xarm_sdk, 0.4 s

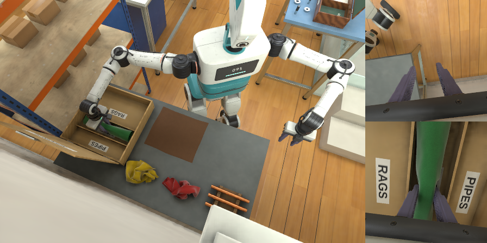R 114 -715 835, 0 0 -100, 79 -61 0, 35. L 478 204 908, 0 0 -100, 61 79 0, 50. Base. Camera 691 -392 1983, -40 9 -91, 26 97 -2
right.set_servo_cartesian([114.2, -714.8, 835.1, -180.0, 0.2, 52.2])
right.set_gripper_position(233)
left.set_servo_cartesian([478.1, 203.5, 907.6, -180.0, 0.0, 142.3])
left.set_gripper_position(335)
base.move(0.0, 0.0, 0.0)

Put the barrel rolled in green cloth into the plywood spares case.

right.set_servo_cartesian([114.2, -714.9, 830.0, -180.2, -0.2, 52.7])
right.set_gripper_position(167)
left.set_servo_cartesian([478.1, 203.5, 907.7, -180.0, 0.0, 142.3])
